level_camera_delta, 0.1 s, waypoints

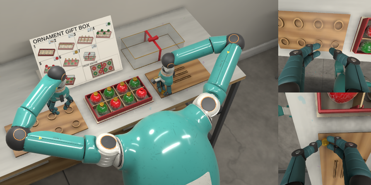R 203 1512 1202, -1 100 2, -49 -2 87, 12, tips 0 -15 145, 12 14 146, -12 13 146. L -280 1411 1001, -4 100 -1, 88 4 47, 23, tips 0 21 145, 12 -19 146, -12 -19 147. Base. Camera 1543, 4 79 62, 100 -5 0

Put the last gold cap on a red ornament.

R497486499500486500488t500510496i500494498m500494498 L501500501500500500501t500500500i500500500m500500500 B500500500
